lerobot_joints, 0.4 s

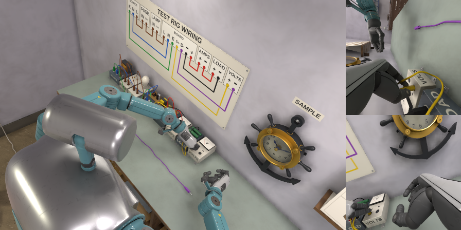R joints 58 53 -77 112 -2 -36 144, 560 -129 126, 36 79 -50, 91 -42 0, 13, tips 18 27 106, 17 67 108, 6 44 74. L joints 79 25 -92 70 107 -25 -85, 629 34 69, 59 -15 -79, 15 99 -8, 0, tips 13 -36 124, 16 -56 126, 7 -45 63. Torso joints 296. Base. Camera -79 -393 1136, 52 44 -73, 75 -65 13
{"right_j1.pos": 57.9, "right_j2.pos": 53.3, "right_j3.pos": -77.3, "right_j4.pos": 112.4, "right_j5.pos": -1.7, "right_j6.pos": -35.7, "right_j7.pos": 143.6, "right_grip.pos": 14, "right_thumb_x.pos": 17.7, "right_thumb_y.pos": 27.0, "right_thumb_z.pos": 106.3, "right_index_x.pos": 17.4, "right_index_y.pos": 66.7, "right_index_z.pos": 107.7, "right_middle_x.pos": 6.1, "right_middle_y.pos": 43.6, "right_middle_z.pos": 74.0, "left_j1.pos": 79.2, "left_j2.pos": 25.0, "left_j3.pos": -91.8, "left_j4.pos": 70.0, "left_j5.pos": 106.8, "left_j6.pos": -25.2, "left_j7.pos": -84.6, "left_grip.pos": 0, "left_thumb_x.pos": 12.5, "left_thumb_y.pos": -36.2, "left_thumb_z.pos": 123.5, "left_index_x.pos": 16.3, "left_index_y.pos": -55.7, "left_index_z.pos": 125.7, "left_middle_x.pos": 6.5, "left_middle_y.pos": -45.2, "left_middle_z.pos": 62.5, "t1.pos": 295.6, "forward.pos": 0.0, "left.pos": 0.0, "turn_left.pos": 0.0}

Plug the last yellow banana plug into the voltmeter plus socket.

{"right_j1.pos": 57.8, "right_j2.pos": 53.3, "right_j3.pos": -77.3, "right_j4.pos": 112.4, "right_j5.pos": -1.9, "right_j6.pos": -35.7, "right_j7.pos": 143.7, "right_grip.pos": 14, "right_thumb_x.pos": 18.1, "right_thumb_y.pos": 26.6, "right_thumb_z.pos": 106.3, "right_index_x.pos": 17.5, "right_index_y.pos": 67.4, "right_index_z.pos": 107.4, "right_middle_x.pos": 6.0, "right_middle_y.pos": 43.7, "right_middle_z.pos": 74.2, "left_j1.pos": 79.6, "left_j2.pos": 25.2, "left_j3.pos": -92.1, "left_j4.pos": 70.5, "left_j5.pos": 106.4, "left_j6.pos": -25.0, "left_j7.pos": -83.9, "left_grip.pos": 0, "left_thumb_x.pos": 18.0, "left_thumb_y.pos": -59.2, "left_thumb_z.pos": 114.1, "left_index_x.pos": 21.0, "left_index_y.pos": -30.3, "left_index_z.pos": 113.5, "left_middle_x.pos": 6.5, "left_middle_y.pos": -45.1, "left_middle_z.pos": 63.2, "t1.pos": 295.8, "forward.pos": 0.0, "left.pos": 0.0, "turn_left.pos": 0.0}
